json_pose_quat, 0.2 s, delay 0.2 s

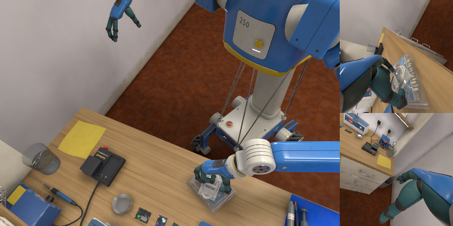R 431 -367 247, 0 0 -100, 100 0 0, 96, tips 15 -12 123, 21 106 124, 4 106 125. L 554 248 20, 37 18 -91, -43 90 0, 36, tips 15 -12 110, 15 -81 112, 6 -45 62. Base. Camera 718 428 769, -26 -54 -80, -79 60 -15
{"right": {"position": [0.431, -0.367, 0.247], "rotation": [0.001, -0.707, -0.708, 0.000], "gripper": 0.096, "thumb": [0.015, -0.012, 0.123], "index": [0.021, 0.106, 0.124], "middle": [0.004, 0.106, 0.125]}, "left": {"position": [0.554, 0.248, 0.020], "rotation": [0.202, -0.216, 0.954, 0.047], "gripper": 0.036, "thumb": [0.015, -0.012, 0.110], "index": [0.015, -0.081, 0.112], "middle": [0.006, -0.045, 0.062]}, "base": [0.000, 0.000, 0.000]}

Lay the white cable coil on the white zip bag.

{"left": {"position": [0.552, 0.247, 0.026], "rotation": [0.201, -0.217, 0.954, 0.048], "gripper": 0.039, "thumb": [0.014, -0.009, 0.116], "index": [0.015, -0.085, 0.118], "middle": [0.006, -0.044, 0.071]}}
